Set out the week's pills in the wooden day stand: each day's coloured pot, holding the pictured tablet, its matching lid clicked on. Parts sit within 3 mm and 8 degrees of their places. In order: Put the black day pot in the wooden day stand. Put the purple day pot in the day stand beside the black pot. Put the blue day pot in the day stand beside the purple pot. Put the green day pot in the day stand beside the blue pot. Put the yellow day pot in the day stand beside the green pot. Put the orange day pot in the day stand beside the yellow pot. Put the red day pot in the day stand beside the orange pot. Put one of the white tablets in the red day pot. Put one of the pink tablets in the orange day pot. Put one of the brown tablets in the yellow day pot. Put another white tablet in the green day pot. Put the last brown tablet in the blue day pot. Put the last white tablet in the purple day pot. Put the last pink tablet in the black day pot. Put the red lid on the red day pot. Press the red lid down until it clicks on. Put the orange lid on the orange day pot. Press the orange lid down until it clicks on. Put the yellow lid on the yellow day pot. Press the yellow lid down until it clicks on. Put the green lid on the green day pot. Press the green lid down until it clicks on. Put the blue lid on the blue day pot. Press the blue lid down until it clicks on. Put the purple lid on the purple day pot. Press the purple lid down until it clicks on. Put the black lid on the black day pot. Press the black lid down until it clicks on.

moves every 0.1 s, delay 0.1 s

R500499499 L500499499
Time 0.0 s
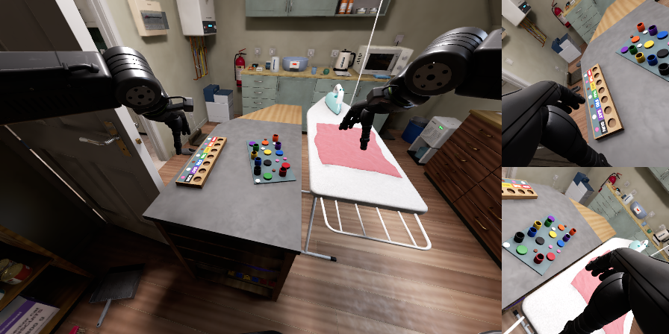C541 R567556344500600500492500600080t513490603i518589604m503590605r489590602l476588586e610508257 L454562347500600500508500400081t513510603i518411604m503410605r489410602l476412586e399517272 E496541

E491499
E467496
E433492
E401488
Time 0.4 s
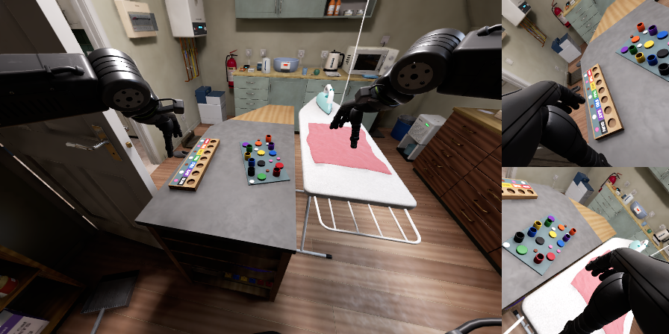C540 R552556351500600500481500598080t513490603i518589604m503590605r489590602l476588586e606509270 L440562341500600500520500402081t513510603i518411604m503410605r489410602l476412586e394517260 E489540

E378485
E370484
L500500498 E377485
E400487
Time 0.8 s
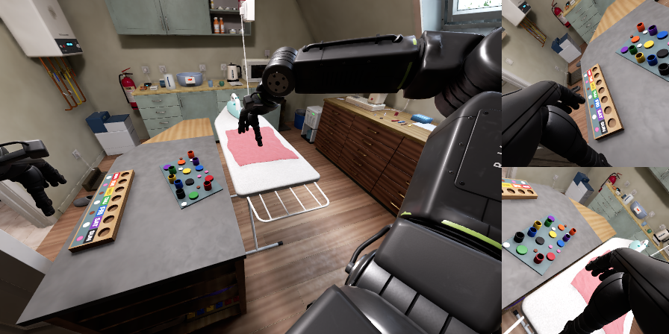C536 R481558359500600500433500574080t513490603i518589604m503590605r489590602l476588586e569510317 L390563293500600499567500426081t513510603i518411604m503410605r489410602l476412586e392519200 E458536

E434492
hold
hold
hold
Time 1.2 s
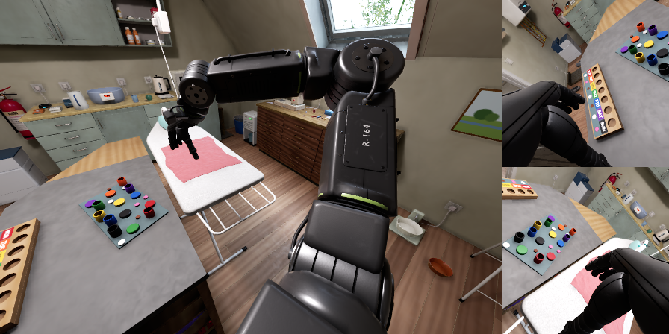C535 R452558351500600500418500557080t513490603i518589604m503590605r489590602l476588586e547511330 L378564266500600499582500443081t513510603i518411604m503410605r489410602l476412586e401520176 E445534

hold
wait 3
R501496498e499496500 L500496499e500497501
R501489498e499489500 L500489499e500490501
R501482499e498482500 L501482499e500483501
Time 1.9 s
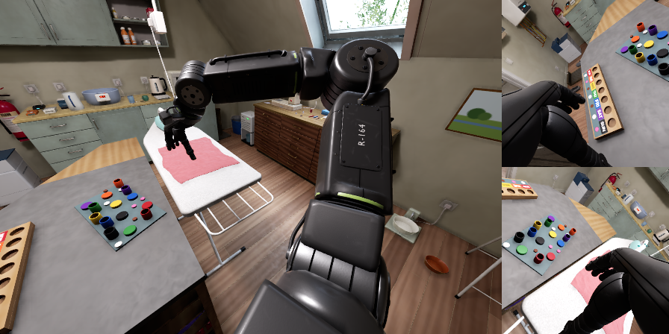C535 R452558351500600500418500557080t513490603i518589604m503590605r489590602l476588586e547510330 L378564265500600499582500443081t513510603i518411604m503410605r489410602l476412586e401519176 E445534

R501479499e498479501 L501479499e499480501
R501483499e498483501 L501483499e499483501
hold
hold
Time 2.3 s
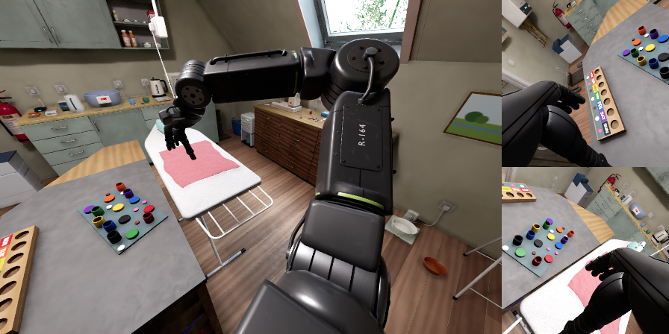C535 R452558351500600500418500557080t513490603i518589604m503590605r489590602l476588586e546511330 L378564265500600499582500443081t513510603i518411604m503410605r489410602l476412586e401520176 E445534

R500499499
hold
hold
R509501498499503498500 L506505493500503500500
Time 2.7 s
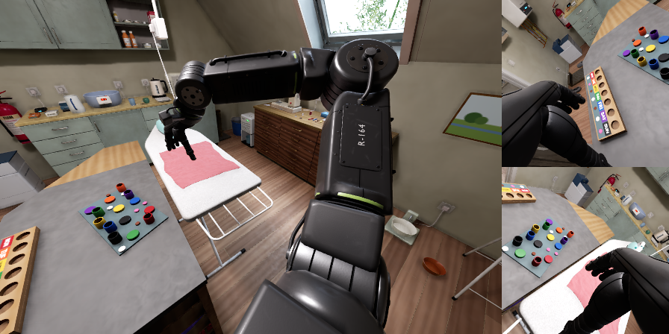C535 R452559351500600500418500557080t513490603i518589604m503590605r489590602l476588586e546511330 L378564265500600499582500443081t513510603i518411604m503410605r489410602l476412586e401520176 E445534

R519504497497506495500 L511512487500506500500
R536508496494509492500 L518522479500510500500
R550512495491512489500 L523529473501513500500
R559515495490513488500 L527534469501516500500
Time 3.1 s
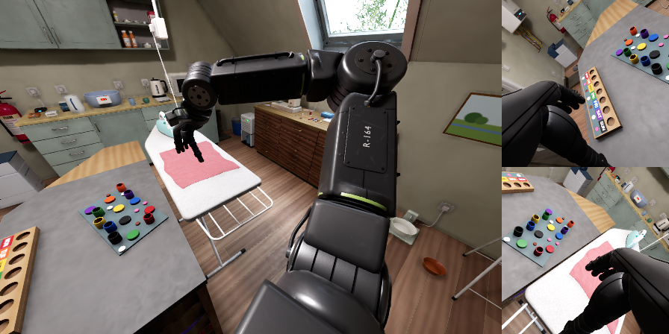C535 R465562350509599491426513566080t513490603i518589604m503590605r489590602l476588586e553513329 L384573258500600500574500433081t513510603i518411604m503410605r489410602l476412586e401524168 E445534

R563517495490513487500e533507488 L528535469500516500500
R565518494490512488500e532495476 L524530473500514499500
R566517494490512488500e531486467 L519523479500510499500
R567517495490512490500e532492468 L511514487500506499500
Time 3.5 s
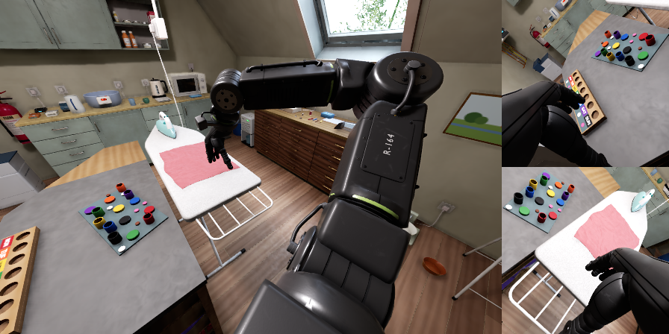C535 R484567348519596479437528572080t513490603i518589604m503590605r489590602l476588586e565514323 L391582251500600500564501423081t513510603i518411604m503410605r489410602l476412586e401532156 E445534

R567517495490511490500e531495468
R567518495490510491500e530498468
R566520494491509492500e528500468
R564523493491508493500e526502469
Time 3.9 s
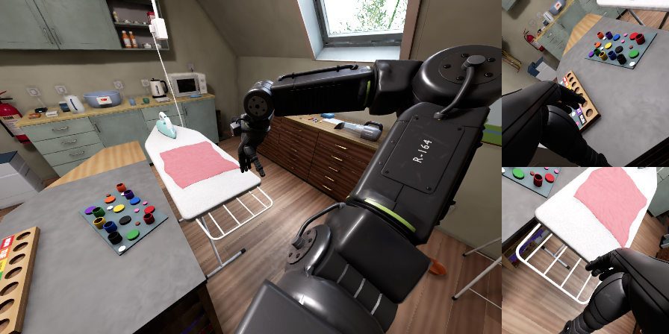C535 R507574346524591465450542575080t513490603i518589604m503590605r489590602l476588586e576513311 L392584249500600500562500422081t513510603i518411604m503410605r489410602l476412586e401533155 E445534

R563527490492507493500
R560532488492506494500
R556537487493505494500
R551542485494504495500
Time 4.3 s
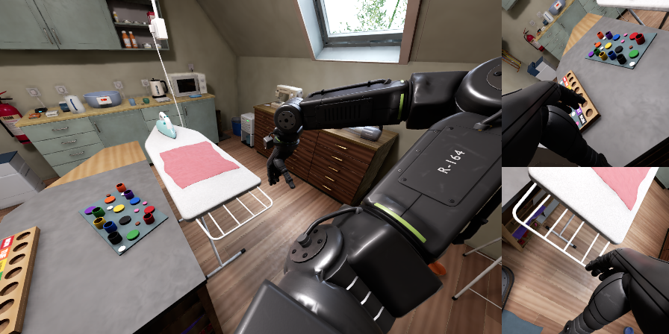C535 R528585343527585454459553574080t513490603i518589604m503590605r489590602l476588586e584515302 L392584249500600500562500422081t513510603i518411604m503410605r489410602l476412586e401533155 E445534

R547547483494504495500
R541551481495503495500
R535555479496502496500
R528557478496501497500
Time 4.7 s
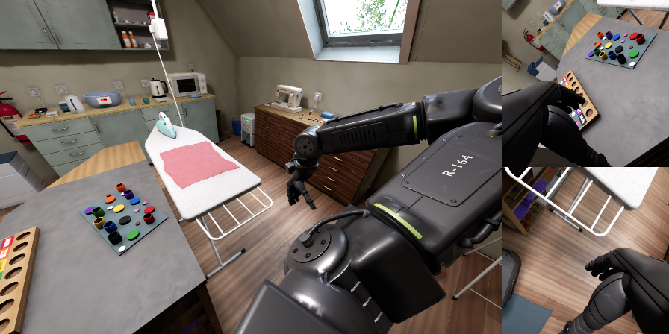C535 R543602337529580448465560572080t513490603i518589604m503590605r489590602l476588586e586516298 L392584249500600500562500422081t513510603i518411604m503410605r489410602l476412586e401533155 E445534

R522559477497501497500
R516561476497500497500
R512562476e490514534
R507563476499498498500e490522539
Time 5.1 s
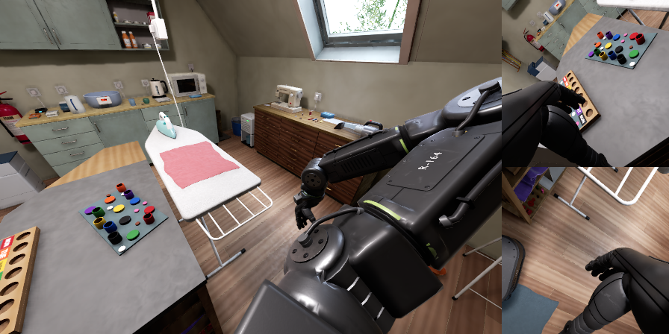C535 R549624329531577444467564570080t513490603i518589604m503590605r489590602l476588586e585520306 L392584249500600500562500422081t513510603i518411604m503410605r489410602l476412586e401533155 E445534

R503563475499497499500e491533540
R499562475500497499500e494543538
R496562475500497499500e494550536 L501499499
R495562475501496499500
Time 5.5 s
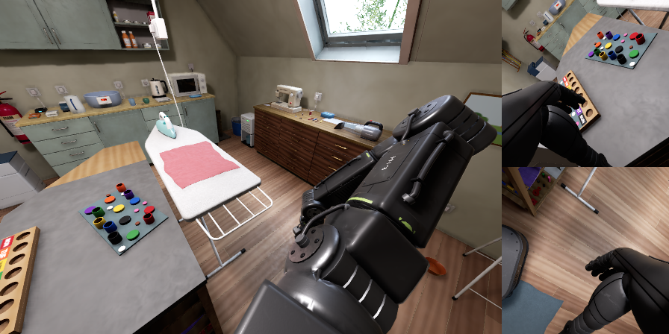C535 R550646320534575444466566568080t513490603i518589604m503590605r489590602l476588586e582534320 L392584249500600500562500422081t513510603i518411604m503410605r489410602l476412586e401533155 E445534

R494563475501495500500
R494562476502494500500
R494562476503494501500
R494562476503493501500
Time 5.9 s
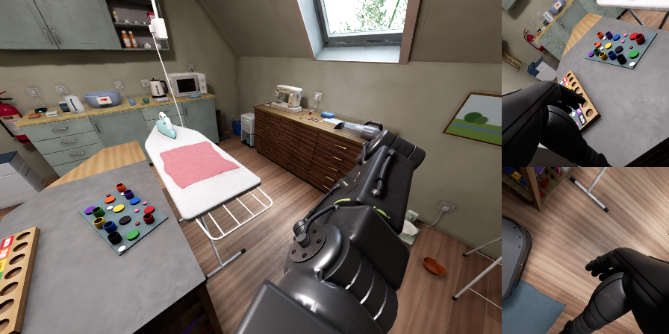C535 R548668312538576447462565566080t513490603i518589604m503590605r489590602l476588586e575554332 L392584249500600500562500422081t513510603i518411604m503410605r489410602l476412586e401533155 E445534

R494562475503493501500
R494562475503492501500
R494562475504492502500
R493562474504492502500
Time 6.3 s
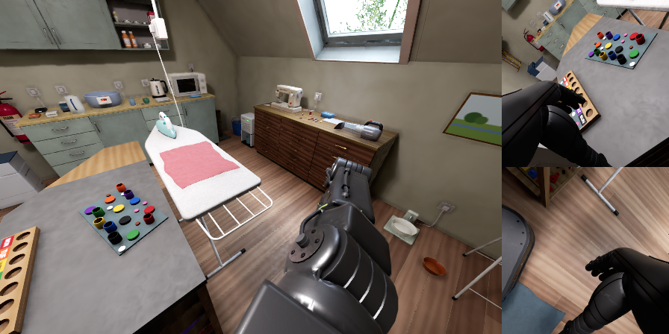C535 R546691303542578453456563564080t513490603i518589604m503590605r489590602l476588586e562577337 L392584249500600500562500422081t513510603i518411604m503410605r489410602l476412586e401533155 E445534

R493562474504492502500e466564490
R493562474504492503500e469562482
R494562474504491503500e472560475
R494562474504490503500e475558468
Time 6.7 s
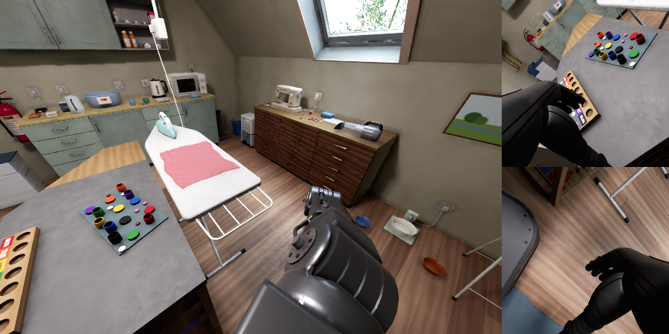C535 R544716294544581462446558561080t513490603i518589604m503590605r489590602l476588586e551599332 L392584249500600500562500422081t513510603i518411604m503410605r489410602l476412586e401533155 E445534

R494562474504490503500e477556461
R494562475504490503500e479553454
R494562475504490503500e480551445
R495562475504490504500e481549435
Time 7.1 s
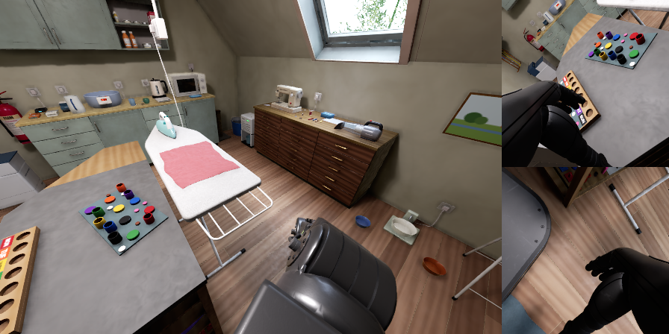C535 R542735287545583469438555557080t513490603i518589604m503590605r489590602l476588586e544618317 L392584249500600500562500422081t513510603i518411604m503410605r489410602l476412586e401533155 E445534

R495561476505490504500e481545423
R495552480504492504500e482538419
R496539485504494503500
R500522491503496501500
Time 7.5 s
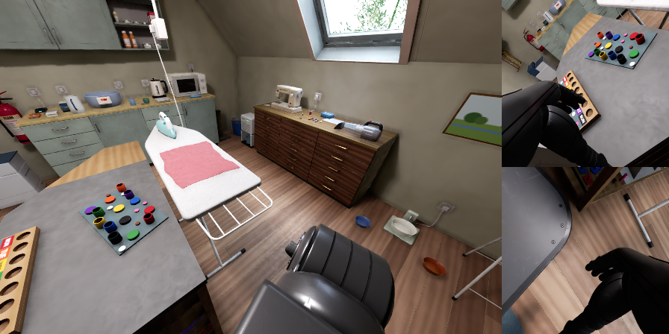C535 R540755279544587476430550552080t513490603i518589604m503590605r489590602l476588586e537632290 L392584249500600500562500422081t513510603i518411604m503410605r489410602l476412586e401533155 E445534

hold
hold
hold
hold
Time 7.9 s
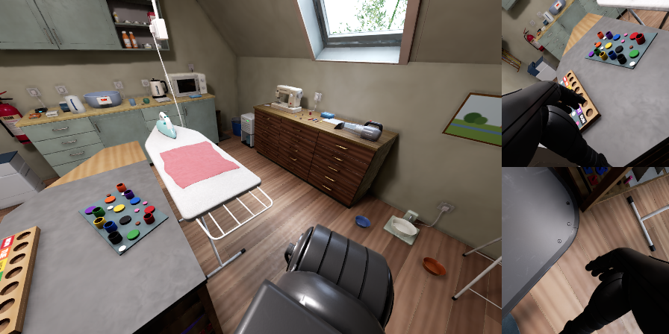C535 R540757278545587479430549551080t513490603i518589604m503590605r489590602l476588586e535634282 L392584249500600500562500422081t513510603i518411604m503410605r489410602l476412586e401533156 E445534

hold
hold
hold
L502499499
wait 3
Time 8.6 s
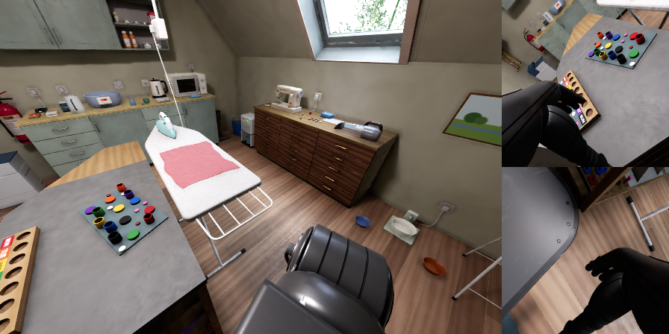C535 R540757278545587479430549552080t513490603i518589604m503590605r489590602l476588586e535634282 L393583249500600500562500422081t513510603i518411604m503410605r489410602l476412586e401533155 E445534

hold
B500496498
B500490496
B500483493
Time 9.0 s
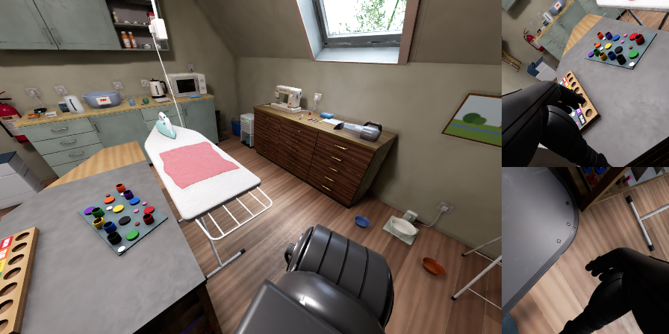C535 R541757279545587479430549552080t513490603i518589604m503590605r489590602l476588586e536634283 L393584249500600500562500422081t513510603i518411604m503410605r489410602l476412586e402533156 E445534

B500477489
B500470486
B500463483
B500457481
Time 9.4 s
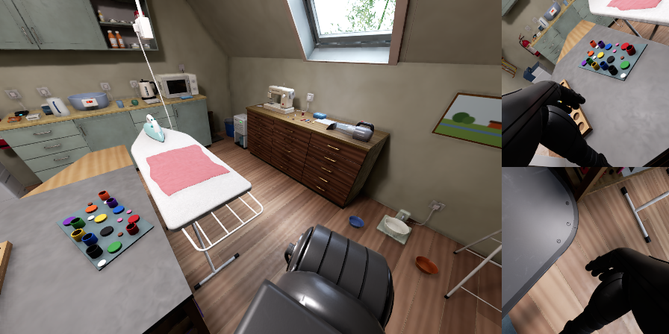C535 R541757279545587479430549552080t513490603i518589604m503590605r489590602l476588586e536634282 L393584250500600500562500422081t513510603i518411604m503410605r489410602l476412586e401533156 E445534

B500453479
B500448476
B499443474
B499439473
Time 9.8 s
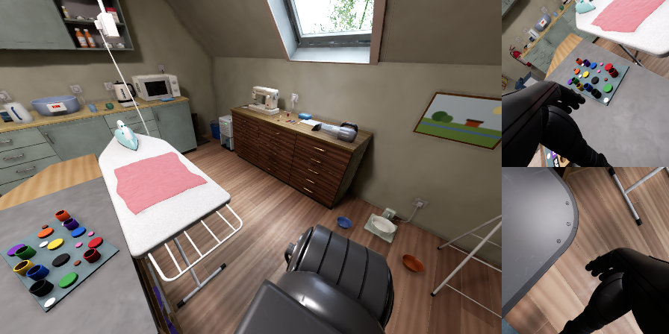C535 R541757279545587479430549552080t513490603i518589604m503590605r489590602l476588586e533634279 L393584249500600500562500422081t513510603i518411604m503410605r489410602l476412586e400533152 E445534

B499436471
B499433469
B499431469
B499429469
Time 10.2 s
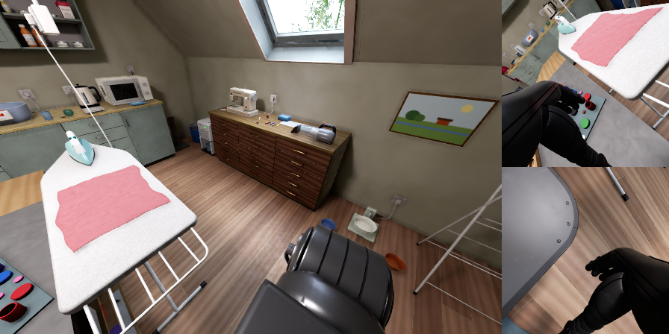C535 R541757279545587479430549552080t513490603i518589604m503590605r489590602l476588586e536634282 L393584249500600500562500422081t513510603i518411604m503410605r489410602l476412586e401533155 E445534

B499429468
B499429467
B499430468
B499431469
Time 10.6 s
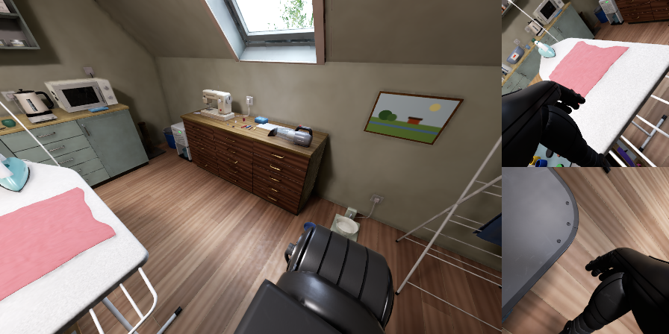C535 R540757278545587479429549552080t513490603i518589604m503590605r489590602l476588586e535634281 L393583249500600500562500422081t513510603i518411604m503410605r489410602l476412586e401533155 E445534

B499433470
B499436471
B499439472
B499443474
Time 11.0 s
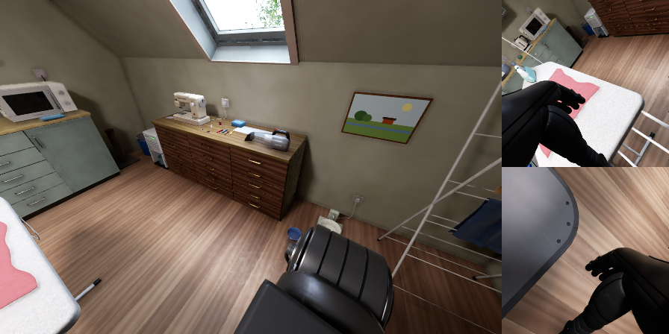C535 R540757278545587479429549551080t513490603i518589604m503590605r489590602l476588586e535634281 L393583249500600500562500422081t513510603i518411604m503410605r489410602l476412586e401533155 E445534

B499448477
B500453479
B500458481
B500464484
